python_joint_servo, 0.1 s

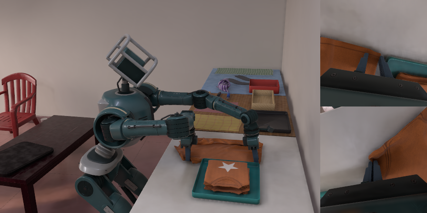R joints 102 17 -102 116 -84 77 -82, 328 -6 16, 1 0 -100, 0 100 0, 2. L joints 94 -1 -102 39 95 -76 41, 643 27 23, 19 -1 -98, 1 -100 1, 31. Torso joints 217. Base. Camera 626 -1529 781, -26 92 -31, 97 26 -3
right.servo_j([1.773, 0.291, -1.787, 2.033, -1.470, 1.342, -1.434])
right.gripper.move(0.002)
left.servo_j([1.634, -0.019, -1.781, 0.682, 1.658, -1.334, 0.720])
left.gripper.move(0.031)
torso.move(0.217)
base.move(0.000, 0.000, 0.000)

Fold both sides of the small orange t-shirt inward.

right.servo_j([1.770, 0.290, -1.791, 2.031, -1.473, 1.340, -1.434])
right.gripper.move(0.000)
left.servo_j([1.631, -0.019, -1.781, 0.683, 1.656, -1.331, 0.721])
